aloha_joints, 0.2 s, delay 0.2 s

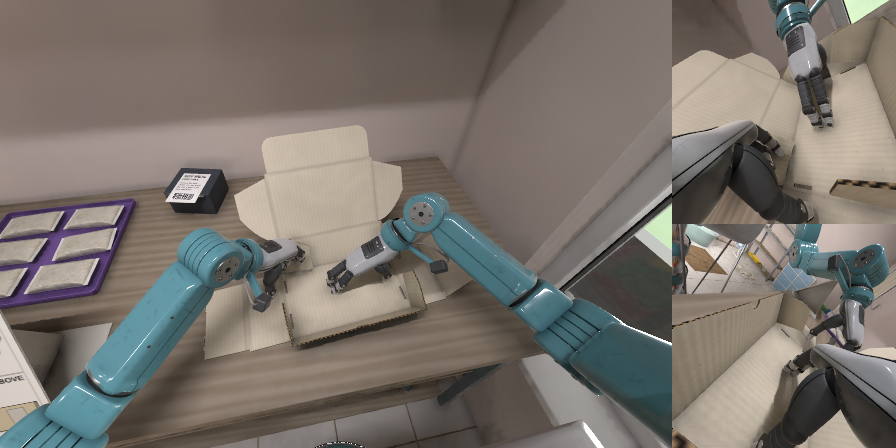R joints 34 29 -33 95 70 -79 -61, 447 -130 15, 6 3 -100, -3 100 3, 96, tips 15 -13 122, 21 105 124, 4 106 125. L joints 35 16 -43 103 29 -72 4, 480 24 37, 3 -2 -100, -71 70 -4, 49, tips 15 -3 124, 15 -90 125, 6 -44 74. Torso joints 302. Base. Head -11 48. Camera 145 -15 556, 66 -13 -74, -20 -98 0
[0.615, 0.272, -0.747, 1.791, 0.508, -1.261, 0.067, 0.51, 0.015, -0.003, 0.124, 0.015, -0.090, 0.125, 0.006, -0.044, 0.074, 0.601, 0.502, -0.578, 1.655, 1.224, -1.387, -1.057, 1.00, 0.015, -0.013, 0.122, 0.021, 0.105, 0.124, 0.004, 0.106, 0.125, 0.302, 0.000, 0.000, 0.000, -0.199, 0.834]

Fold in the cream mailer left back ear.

[0.604, 0.288, -0.748, 1.820, 0.518, -1.265, 0.060, 0.52, 0.015, -0.003, 0.124, 0.016, -0.092, 0.126, 0.006, -0.044, 0.075, 0.595, 0.494, -0.591, 1.621, 1.213, -1.378, -1.074, 0.92, 0.014, -0.007, 0.123, 0.021, 0.106, 0.125, 0.003, 0.102, 0.126, 0.301, 0.000, 0.000, 0.001, -0.198, 0.834]
